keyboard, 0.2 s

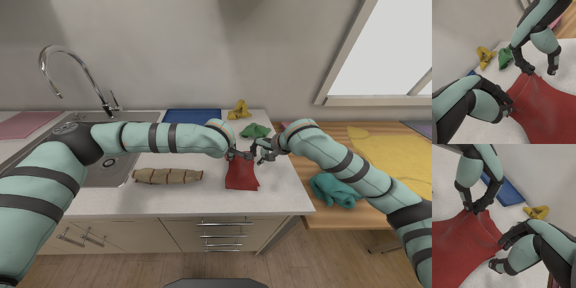R 146 396 348, -12 99 -2, -32 -2 95, 27, tips 13 19 105, 18 59 106, 4 59 106. L 53 386 341, 13 99 0, -22 3 -97, 0, tips 13 -38 102, 19 -47 105, 4 -47 104. Base. Head 0 35. Camera 1364, 0 68 73, 100 0 0

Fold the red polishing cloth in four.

R> d2 r7 w2 z4 thumb 0 -1 0 index 0 1 0 middle 0 1 0
